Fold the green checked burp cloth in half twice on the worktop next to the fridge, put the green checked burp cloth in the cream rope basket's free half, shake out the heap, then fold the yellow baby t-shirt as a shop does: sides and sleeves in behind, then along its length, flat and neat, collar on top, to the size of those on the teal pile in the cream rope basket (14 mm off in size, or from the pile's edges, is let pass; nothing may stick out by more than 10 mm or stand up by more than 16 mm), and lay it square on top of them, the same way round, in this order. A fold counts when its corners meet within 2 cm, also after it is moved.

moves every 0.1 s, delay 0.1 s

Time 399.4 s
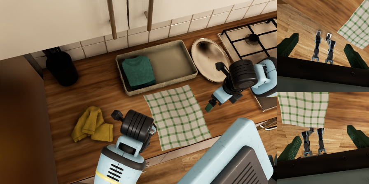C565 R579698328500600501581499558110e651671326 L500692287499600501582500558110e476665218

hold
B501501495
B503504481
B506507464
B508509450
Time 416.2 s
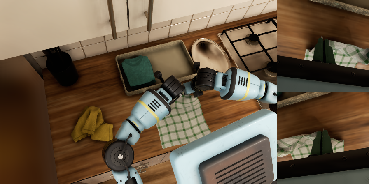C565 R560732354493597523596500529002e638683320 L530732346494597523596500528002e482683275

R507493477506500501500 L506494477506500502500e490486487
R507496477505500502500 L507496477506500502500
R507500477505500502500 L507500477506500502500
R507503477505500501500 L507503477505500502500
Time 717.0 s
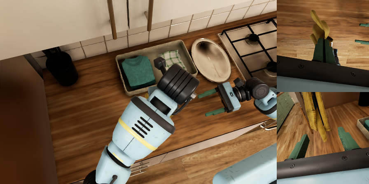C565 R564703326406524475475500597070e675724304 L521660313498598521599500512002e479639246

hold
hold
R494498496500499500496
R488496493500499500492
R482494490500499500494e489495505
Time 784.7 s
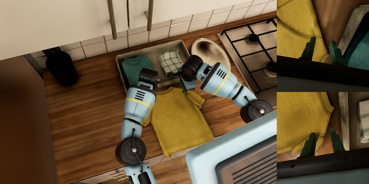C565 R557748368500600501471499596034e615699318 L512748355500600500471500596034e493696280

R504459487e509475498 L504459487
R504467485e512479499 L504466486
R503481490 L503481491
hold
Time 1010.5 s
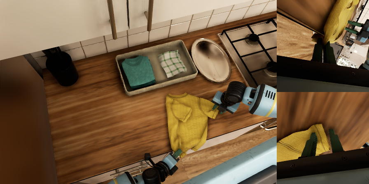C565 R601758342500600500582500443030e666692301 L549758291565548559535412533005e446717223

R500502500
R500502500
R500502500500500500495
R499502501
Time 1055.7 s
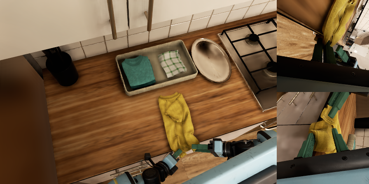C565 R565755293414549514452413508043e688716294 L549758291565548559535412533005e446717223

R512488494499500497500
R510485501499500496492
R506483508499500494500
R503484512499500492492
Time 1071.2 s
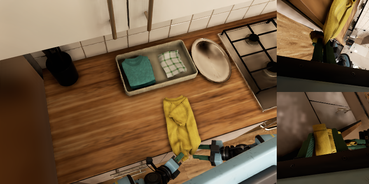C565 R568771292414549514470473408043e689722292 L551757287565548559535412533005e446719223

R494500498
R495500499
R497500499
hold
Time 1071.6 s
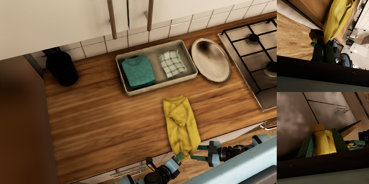C565 R565771291414549514470473409043e687723294 L551757287565548559535412533005e446719223

hold
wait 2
R498500501500500500495
R496500501500500500492
R496500501500500500492
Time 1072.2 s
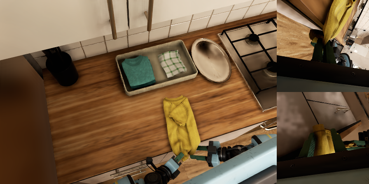C565 R565771291414549514470473408035e686724294 L551757287565548559535412533005e446719223

R498500501500500500492
R499500502500500500492
R499500503500500500492
R500501502500500500492
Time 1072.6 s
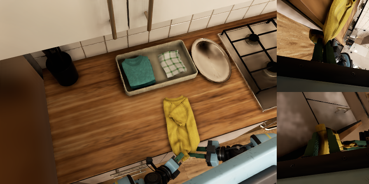C565 R564771292414549514470473408019e685724295 L551757287565548559535412533005e446719223

R500501502500500500492
R501501503500500500495
R501501503500500500495
R501501503
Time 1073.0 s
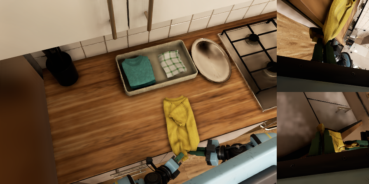C565 R564771293414549514470473408004e685723295 L551757287565548559535412533005e446719223

R501500502500500500497
hold
R500500501
hold
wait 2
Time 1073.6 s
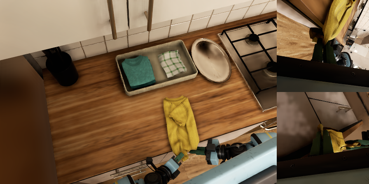C565 R564771294414549514470473409004e685723295 L551757287565548559535412533005e446719222

R502498498496500500500
R504496495492501501500
R506493493488502502500 L500500500500499501500
R507491492486503502500
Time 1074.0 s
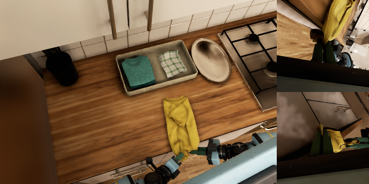C565 R565770293414549511469466411004e686722294 L551757287564548559535412533005e446719223

R507491493485504501500 L500499500
R506491495484503501500
R506491497484503501500 L500499500
R506491498484503500500 L500499500
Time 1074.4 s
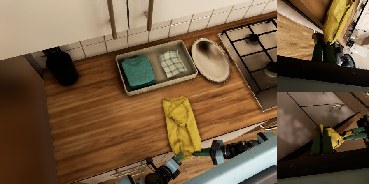C565 R568766290413549504466446423004e690717293 L551757287564549560536413533005e446719223

R505491497485503500500
R504490498485503500500 L500499500
R504490498484502500500 L500498500
R503490499484502500500
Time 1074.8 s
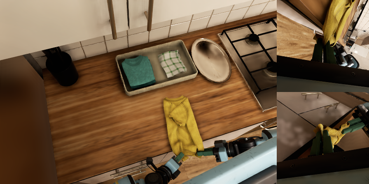C565 R571762289413549496463430440004e690708292 L551757287564549560536413533005e446718223

R503490500485502499500 L500498501499500499500
R503490501486501498500e477451500 L500498501498500498500
R502491503488501498500e486469498 L499497500498500498500
R502493501489500498500e492484498 L499497500
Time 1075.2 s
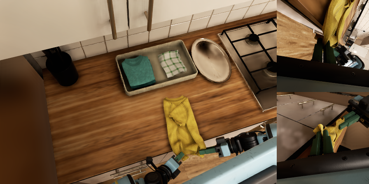C565 R572758289414549488460419457004e683688292 L551756287565549559534413535005e446717223

R503493501489500498500e498491497 L500497501498499499500
R502492502487500497500e498493498 L500496501498499498500
R502491504485500497500e496494499 L499494501498499498500
R501489504485499497500e496493499 L499493502497499497500
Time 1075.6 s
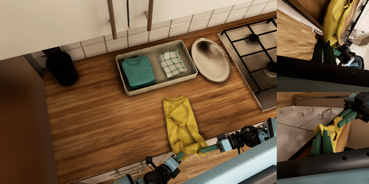C565 R573754290416549478457414472004e681682291 L551754287565549558532413537005e446716223

R502490504485499496500e495494500 L499493502496499497500
R502490504486498496500e493494501 L499492502496499496500
R501491505488497497500e493496502 L498492502496499496500
R501493504491497498500e495499502 L498494502496499497500
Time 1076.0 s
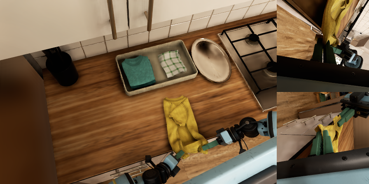C565 R574750292419548466453413489004e679679291 L550751288567549556527414543005e446713222

R500495503493498498500e497500502 L499494502497500498500
L500496501498500498500
R500499500
hold
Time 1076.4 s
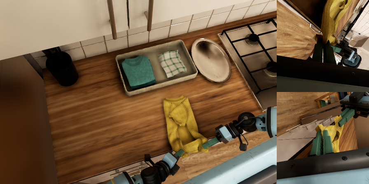C565 R574748293421547460451413495004e677679292 L550749289568549555524415546005e446710222

hold
R499498500496502500500 L499498500498499499500
R498495500493504499500e504504500 L499495501496498497500
R498492500491506499500e507506499 L498493502494497495500
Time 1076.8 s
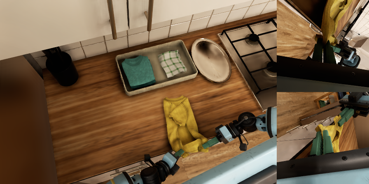C565 R574747293421546460450413499004e677679292 L550748289568549555522415548005e445710222

R498490500489508498500e509506498 L497491502492497493500
R497490500487509498500e509507498 L497490503492497493500
R497490500487508498500e509507498 L497490504492496493500
R498491501487508499500e509507498 L497491503491496493500
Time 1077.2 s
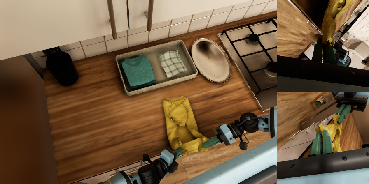C565 R572743293417541462449416519004e681682291 L549744290570548552512419558005e445706220

R498490502487508499500e509507498 L497490504492497493500e501488499
R498491502487508498500e508508498 L497491504491497493500e500488500
R498491503487507499500e507508499 L498492504490497493500e501491500
R498491504486507499500e507509499 L498492504490498493500e500495501
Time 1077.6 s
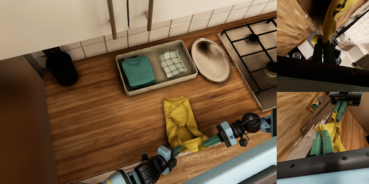C565 R572739293414536464450423541004e684685290 L547740292573548549500428569005e445702220

R497491505486507499500e506509500 L497492505490498493500e501499499
R497492507486507499500e505508500 L497493505490498493500
R497492508486507499500e505508500 L497492505490498493500
R497492508487507499500e505509500 L497493506490498493500
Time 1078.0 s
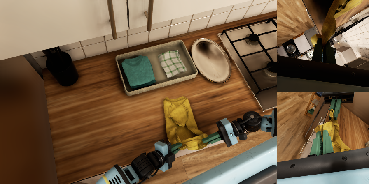C565 R570735296411530466455435561004e686688290 L546737294576547544491439579004e445701220

R497492508487507500500e505510500 L498493506490498493500
R498493508486507500500e504509500 L498493506489499494500
R498494508486506499500e503505500 L498494507489499494500
R498494508486506499500 L498494508489499494500
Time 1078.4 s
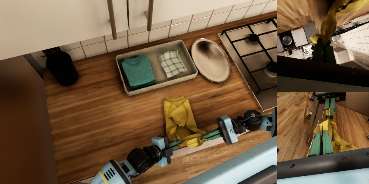C565 R569732299408524470461450578004e688692291 L545733297580546539484454587004e446704221

R497494509486506499500 L497495508489499495500
R497494509486507499500 L497495508488500495500
R497494509487507499500 L497495508489500495500
R498495509488506499500 L498495508490499495500
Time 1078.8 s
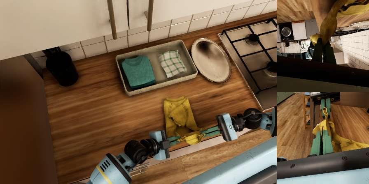C565 R568729303406520474469469590004e688693291 L544731300584545531481471594004e447707224

R498496508489505500500 L498496507491499496500
R499498506492504500500 L498497506493500497500
R500499504495503500500 L499499504496500498500
R500499502497501500500
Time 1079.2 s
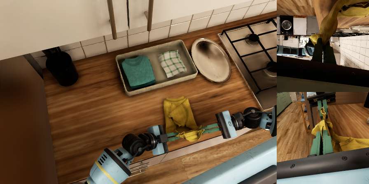C565 R567728306404517478475482595004e688693291 L543729303586544526479483596004e448708227

L500500500499500500500
hold
hold
hold
B504499500
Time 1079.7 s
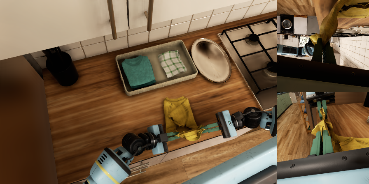C565 R567728307404517478475483595004e688693291 L543729303586544526479485597004e449708228

B517498500
L499500502 B532496500
B541494500
B541494500
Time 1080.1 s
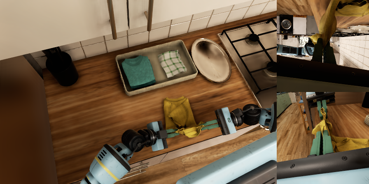C565 R567727310404517478475483595004e687693298 L543729306586544526479484596004e447708234

L501500500 B531495500
B514498500
hold
hold
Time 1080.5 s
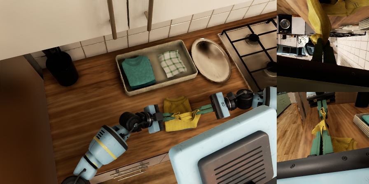C565 R564728328404517478475484595004e685693312 L540730325586544525479485597004e445708248

R500499499 L500500499500499500500
hold
hold
hold
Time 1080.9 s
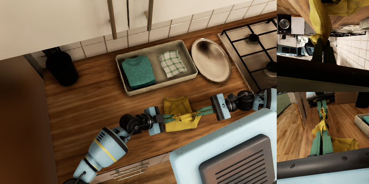C565 R564728326404517478475483595004e685693311 L540729323586544526478484596004e445708247

L500499499
hold
hold
hold
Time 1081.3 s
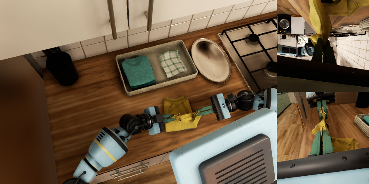C565 R564728326404517478475483595004e685693311 L540729323586544526478484596004e445708247

hold
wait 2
R500500502497502499500 L500500501497500499500
R500500503493504498500 L500500503494499499500
R499501505490505498500 L499500505491499498500
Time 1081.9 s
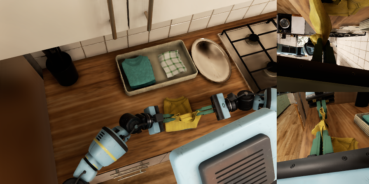C565 R564727327404517479477486596004e685693311 L540729323586544525478487597004e446708248

R499501506488506497500e501503500 L499501505489499497500
R499501507488507497500 L499501506488498497500
R500501507488508497500 L499501506488498497500
R500501507487507497500 L499501506488499497500
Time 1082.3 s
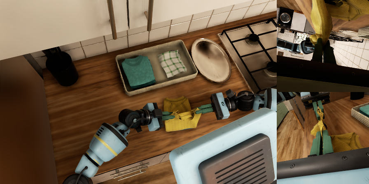C565 R563728329403518485486504599004e685694311 L540729326587544520476504597004e447708251

R499501507487507497500 L499502506489499497500
R498502508487507496500 L499502506489498498500
R499502507487507497500 L499502506488498498500
R499502507487508497500e501502500 L499502507488498498500
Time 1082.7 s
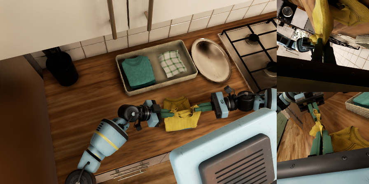C565 R563729333403521492497524597004e684691310 L539730328589544514474522594004e450709254

R499503507487508498500e501502500 L499503507488498499500
R500504508488508498500e499498500 L499504506488497499500
R499505508488507498500e498498501 L499504506488497499500
R499504507487507498500 L499504507489498499500
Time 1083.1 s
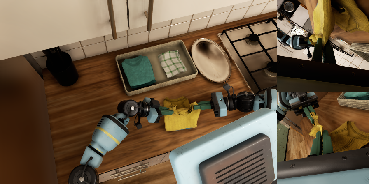C565 R563730336403523499509542590004e684691310 L539732331589544509472539587004e452708258

R499506508487508497500 L499505507488498499500
R499506508487508497500 L499506507488497499500
R499506508487508498500 L499505507488497499500
R499506508488508498500 L498506507489497499500
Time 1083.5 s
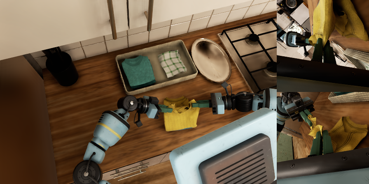C565 R562732339404527504520556580004e683690311 L539734334590544505470553579004e455708261

R499507508488508498500 L499507508489497500500
R499508508487508498500 L499507508488497500500e509496509
R499508508487508498500 L499507508488497500500
R499507508489507498500 L499507507490497500500
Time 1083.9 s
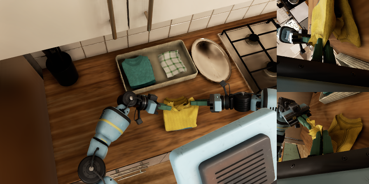C565 R562736343406532511532571563004e681689312 L538737338590544501467568566004e459708265

R499507507491506499500 L499507506492498500500
R499506506493505499500 L499505505493498500500
R500504504495504499500 L500504503495499500500
R500502501 L500502501
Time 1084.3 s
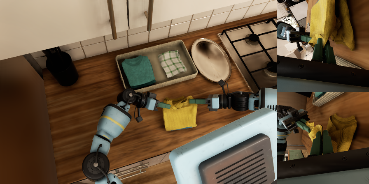C565 R561738346408535515538578550004e679688313 L538739340590544498465575556004e462709268

hold
hold
hold
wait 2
R499502502497501500500 L499502501497499500500
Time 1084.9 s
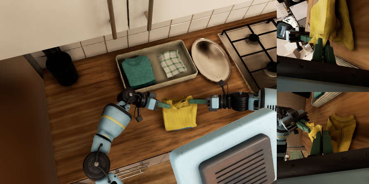C565 R561739346408536515539578549004e679689313 L538740340590544498465575556004e462709269

R498504504494502500500 L497504502494499501500
R497507506491503500500 L496507503491499501500
R497509507489504500500 L495507504490499501500
R497510506489505501500 L496509503489499502500
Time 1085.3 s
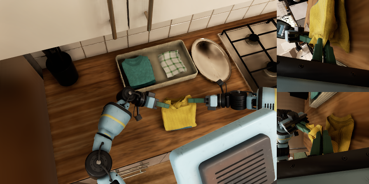C565 R560741348408537514540583540004e676687314 L536742341589544495463580547004e464709270

R498510506489505501500 L496509503489499502500
R498510506489505500500 L496510503490499502500
R497510505489505500500 L495510503490499502500
R497511504489505500500 L496510503490499502500
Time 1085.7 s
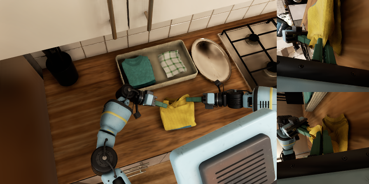C565 R559745350409539515542588524004e673688316 L535745343588546490460585536004e468711273

R498511503489505500500 L497510503490499502500
R499510503490505500500 L497510502491499503500
R499509503492505500500 L497509501492499502500
R499507502494504500500 L498507501494500502500
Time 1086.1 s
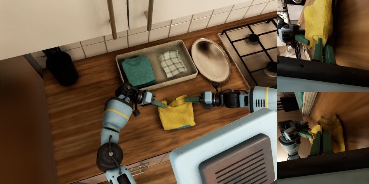C565 R558750352410542515543590505004e669688318 L533750344587547484457588521004e473713277

R499504501496502500500 L499505501496500501500
R500502500498501500500
hold
R500500500
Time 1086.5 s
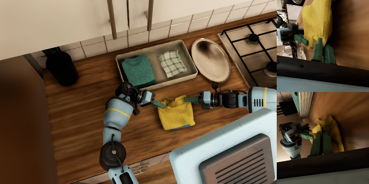C565 R558752352411542516543590499004e669690318 L533752344586547482456588517004e475714278

hold
hold
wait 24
L500501500499497500500
L500501500499494500500
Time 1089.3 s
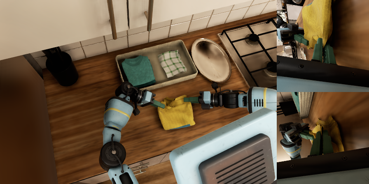C565 R558752352411542516543590499004e669690318 L533752344586547482456588517004e475714278

R500500499499500500500 L500500500500491500500
L500499499500490500500
R500500499 L500500499499489500500
L501501500499488500500
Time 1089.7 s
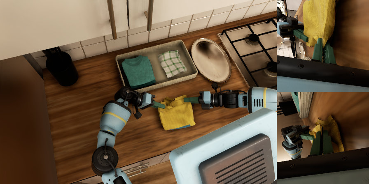C565 R558752352411542516543590499004e669689318 L533752344588547492454588511004e468713274

R500500499 L501500500500488500500e484492487
R500500499499501500500 L500499500500489500500
L500500500499489500500
L500501500499488499500
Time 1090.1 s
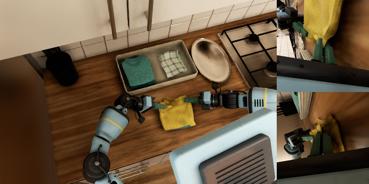C565 R558752352411542516543590498004e669690318 L533752344588546509453588501004e461710268

R500501499 L499500500500488499500
L499500499500489500500
R500500499 L500500499499490500500
L500500500499491500500
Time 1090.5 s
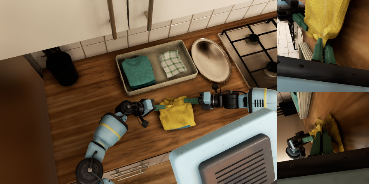C565 R558752351411543516543590498004e670691318 L533752344586546522454589494004e456708262

L500500500500493500500
L500501500500496500500
L500501500500498500500
hold
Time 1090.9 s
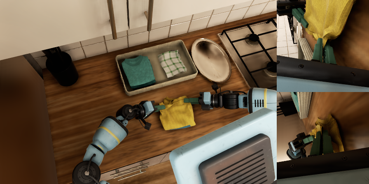C565 R558752351411543516543590498004e670691318 L533752344583546531456589489004e454707260

hold
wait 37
R499499500499500501510
R498497500499500501513
R498497500500501500500
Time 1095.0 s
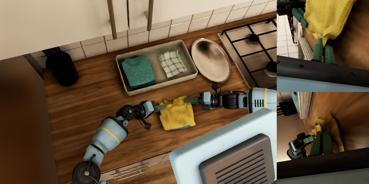C565 R558752351411542516543590498004e669691318 L533752344583546532456589489004e454707259

R499496500500501500507
R499497500500500500500
R498496500
hold
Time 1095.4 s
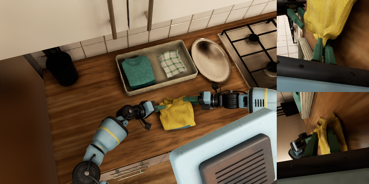C565 R557750351411542516542591497024e669690318 L533752344583546532456589489004e454707259

hold
R498500500
R495500499
R492500498
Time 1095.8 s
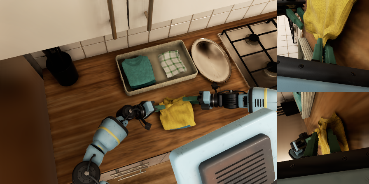C565 R556749351411542516542591497024e669690318 L533752344583546532456589489004e454707259

R491500498
R493500500500499500500
R496500502500497500500
R497499503500496500500
